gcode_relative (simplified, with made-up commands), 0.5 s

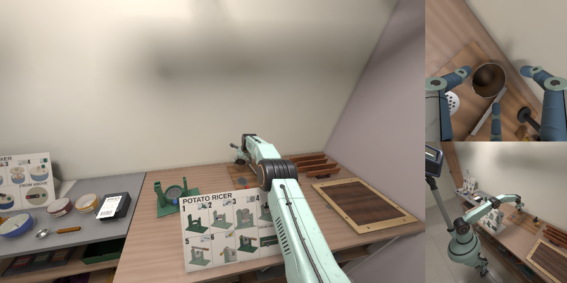R 799 -135 101, 45 -7 -89, 30 -93 23, 96, tips 0 -56 147, 49 28 146, -48 28 146. Base. Camera 57 195 731, 84 -14 -53, -17 -99 0

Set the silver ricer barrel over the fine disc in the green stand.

G91 G1 X3.3 Y0.6 Z-21.0 A0.0 B0.0 C0.0 S96.4
